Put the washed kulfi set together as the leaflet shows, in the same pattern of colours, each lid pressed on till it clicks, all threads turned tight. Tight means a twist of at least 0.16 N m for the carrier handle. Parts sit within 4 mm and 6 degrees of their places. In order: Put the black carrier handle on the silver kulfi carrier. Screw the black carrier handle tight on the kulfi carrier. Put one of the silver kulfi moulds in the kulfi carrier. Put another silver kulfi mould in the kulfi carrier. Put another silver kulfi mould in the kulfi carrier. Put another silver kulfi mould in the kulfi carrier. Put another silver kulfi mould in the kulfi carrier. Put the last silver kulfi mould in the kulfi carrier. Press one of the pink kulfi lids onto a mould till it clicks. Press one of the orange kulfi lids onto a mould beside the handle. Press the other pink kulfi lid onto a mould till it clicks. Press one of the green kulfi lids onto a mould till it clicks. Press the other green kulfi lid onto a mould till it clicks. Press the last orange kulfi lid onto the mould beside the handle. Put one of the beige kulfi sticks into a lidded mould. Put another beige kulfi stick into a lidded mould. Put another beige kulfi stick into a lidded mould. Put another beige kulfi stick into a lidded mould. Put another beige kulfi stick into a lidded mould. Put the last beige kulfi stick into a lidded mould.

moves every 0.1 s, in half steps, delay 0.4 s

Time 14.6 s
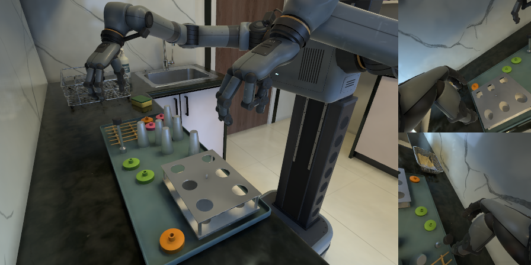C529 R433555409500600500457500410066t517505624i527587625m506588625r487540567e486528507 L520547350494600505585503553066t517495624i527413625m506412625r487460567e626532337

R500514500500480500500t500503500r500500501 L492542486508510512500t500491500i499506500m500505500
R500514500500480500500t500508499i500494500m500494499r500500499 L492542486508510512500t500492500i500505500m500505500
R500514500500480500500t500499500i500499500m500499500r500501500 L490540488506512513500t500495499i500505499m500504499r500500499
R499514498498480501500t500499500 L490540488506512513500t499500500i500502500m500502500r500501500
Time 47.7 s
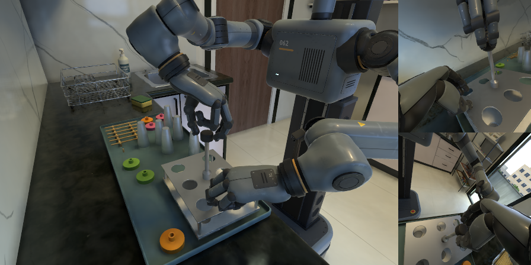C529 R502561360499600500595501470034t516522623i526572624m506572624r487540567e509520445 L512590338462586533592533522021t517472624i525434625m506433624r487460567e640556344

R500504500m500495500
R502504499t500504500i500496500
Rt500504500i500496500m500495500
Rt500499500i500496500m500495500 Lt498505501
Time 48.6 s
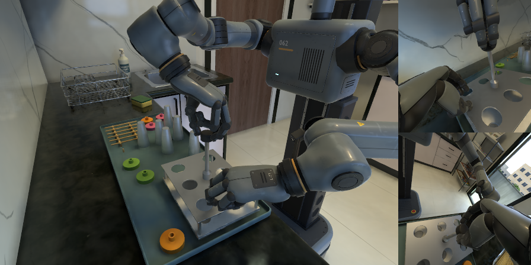C529 R502562360499600500595501470024t516525624i525566625m506566625r487540567e509520445 L512590338462586533592533522022t517473623i525434625m506433624r487460567e640556344

R500502500499594498500t502517495i499491497m500492496r500500497
R502502499499598498500t503517495i499489497m500490496r500500497e466452578
R502502499498592499500r500500497
R500502500498588499500r500500497
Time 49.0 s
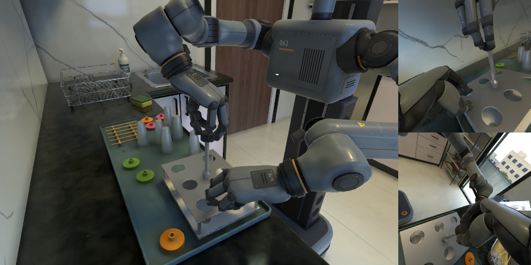C529 R502562360498600501584502446022t516526623i525566625m506564625r487540566e501519455 L512590338461586534592533522022t517472623i525434625m506433624r487460567e641556344

R500502500500584500500i499490497r500500497
R502502499500584500500e520442498 Lt497504501
R502504499500590500500r500501498e530442483
R500504500500598500500
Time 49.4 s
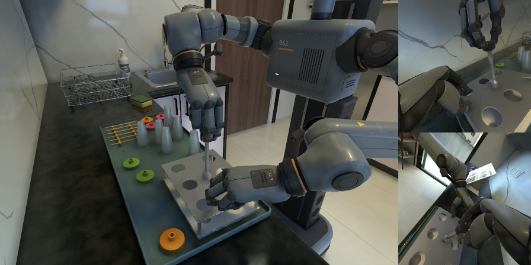C529 R502562360499600501529501404020t515527623i525565625m506564624r487540562e493510471 L512590338462586533592533522022t517473623i525434625m506433624r487460567e640556344

R499504498502602501500e541472447
R499504496502604501500r500501499
R499502496502606501500e557490425 Lt498504501
R499502496502606501500
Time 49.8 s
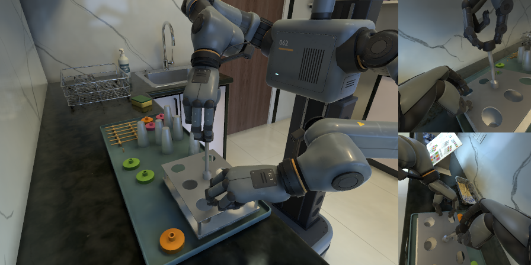C529 R502562360500600501465501406020t515528623i525565625m506564624r487541559e497498471 L512590338462586533592532522022t517473623i525434625m506433624r487460567e640556344

R499502496503604503500
R499502496503604503500e574530416 Lt498505501
R499502496502578501500t504518495m500492497r500501499
R499502496501536502500
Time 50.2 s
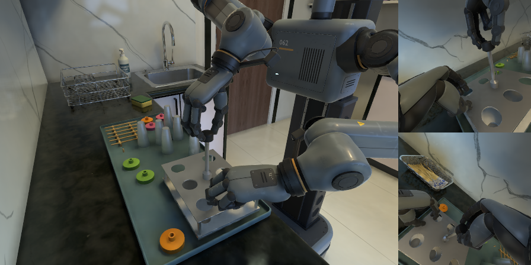C529 R502561360502600500410502457020t516527623i525565624m506563624r487542557e507493458 L512590338462586533592533522021t517472623i525434625m506433624r487460567e640556344

R499502498
Lt498506501
hold
R499502496t502508498i500496499m500496499
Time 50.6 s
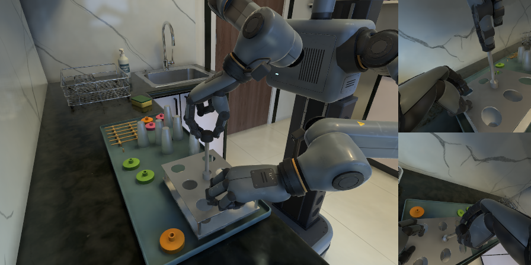C529 R502561360501600501403501526020t515527623i525564624m506563624r487542557e520498443 L512590338462586533592533522021t517472624i525434625m506433624r487460567e640556344

R499500496t499500500i500501500m500501500
Rt500499500
Rt500498500i500502500m500502500
R499500496500470500500t500498500i500502500m500502500
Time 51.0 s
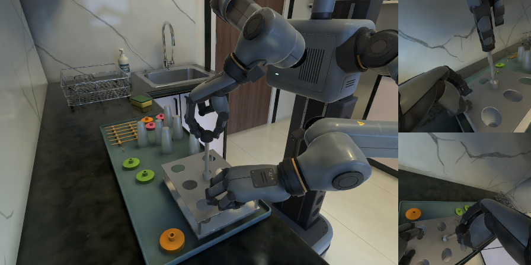C529 R502561360500600500405500530020t516527623i525565624m506563624r486543556e521499442 L512590338462586533592533522021t517472624i525434625m506433624r487460567e640555344

R498502499500424500500t500497500i500503500m500503500
R498502501499394498500i500503500m500503499e432466582 Lt498506500
R499502502499384498500
R501500502499384498500t501499500i500502500m500504500r500498504e434494588
R500500500499384498500r500499505 Lt498507501
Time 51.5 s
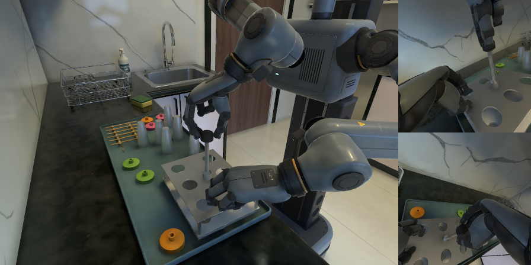C529 R502561359500600501401500513026t515524623i525567625m506567625r486543556e519498443 L512590338461586534592533522021t517472624i525434625m506433624r487460567e640555344

R500500500498390499500r500499505e449520569 Lt498506501
R498500501498402499500t501500500i500501500r500499506
R498500499498408499500r500499505
R497500497499414498500r500499504
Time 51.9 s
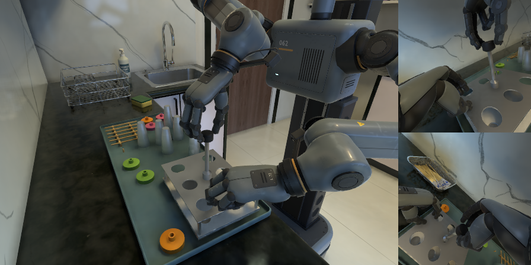C529 R502561359500600502425501434032t516522623i526570625m506570624r487542558e505493461 L512590338462586533592533522022t517473623i525434625m506433624r487460567e641556344

R497498497499416498500e476572496
R499498496499414498500r500500501e479606483
R498500499500408500500e495616462
R496502499500404500500
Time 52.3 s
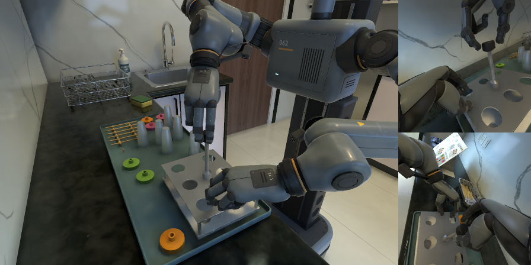C529 R502562360499600501489501401033t517522623i526571625m506572624r487541565e496499472 L512590338461586533592533522022t517473623i525434625m506433624r487460567e640556344

R498504501501408498500 Lt498505501
R501502498502416499500
R501502498502426501500
R502502499502454501500
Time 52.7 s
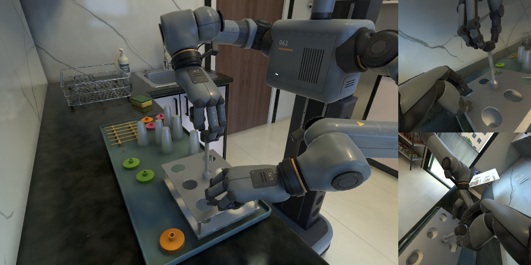C529 R502561360498600500553501415033t517522623i526572625m506572624r487541566e493518468 L512590338462586533592533522022t517473623i525434625m506433624r487460567e641556344

R502502499502482499500
hold
hold
R498500501
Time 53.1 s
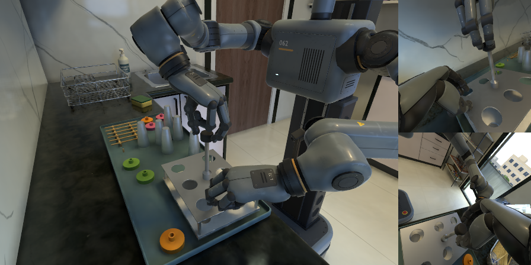C529 R502562360499600499591500459033t517522623i526572625m506572624r487541566e503523451 L512590338462586533592533522022t517472623i525434625m506433624r487460567e641556344

hold
Rt500504500i500495500m500495500
R501502502
R501502504t500504500i500495500m500495500
R501502502t500503500i500495500m500495500
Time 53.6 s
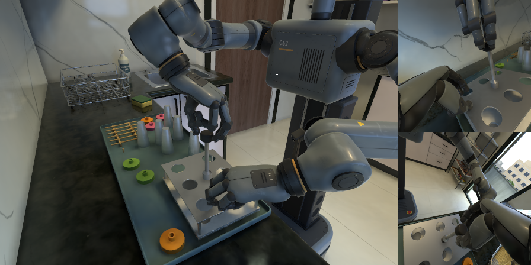C529 R502562360499600500593501462033t517522623i526572625m506572624r487541566e506522448 L512590338462586533592533522022t517472623i525434625m506433624r487460567e641556344

Rt500498500i500495500m500495500
Ri500497500m500501500
R498502499500520500500t501507499i500498499m500498499
R498502499500556500500t501515497i500495498m500495497r500500497
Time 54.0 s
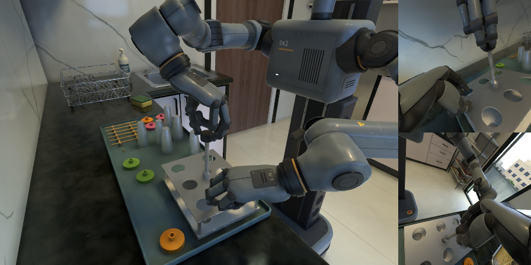C529 R502562361499600500593501462025t517525623i525567625m506567625r487541566e505522449 L512590338462586533592533522022t517472623i525434625m506433624r487460567e640556344

R496500501500582500500t502520495i499492497m500492497
R498500501499592498500t501515496r500500497e448488586 Lt497505501
R499500498499594498500t502515496i499490497m500492497r500500497
R499500498500594500500r500500497
